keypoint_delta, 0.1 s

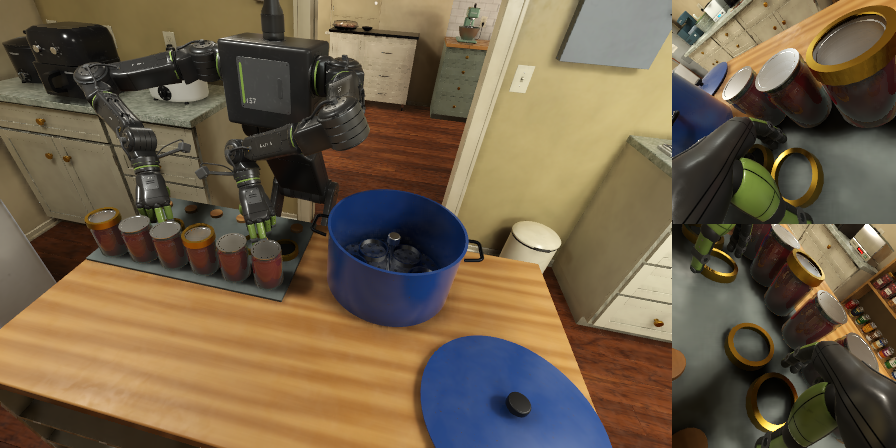R -428 561 719, 1 100 1, 43 0 -90, 88, tips 15 -4 124, 23 98 126, 6 99 126, -10 40 66, -22 39 60. L -184 561 665, 2 100 0, -44 1 90, 88, tips 15 4 125, 24 -98 125, 6 -99 126, -10 -40 66, -21 -39 59. Base. Camera 596, 3 60 80, 100 -5 0

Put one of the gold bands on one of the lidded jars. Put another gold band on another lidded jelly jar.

R500509501498500504502500496t500499500i500500500m500500500r500500500l501500499 L500509500502500497498500505t500500500i500500500m500499500r500500500l500500501 B500500500
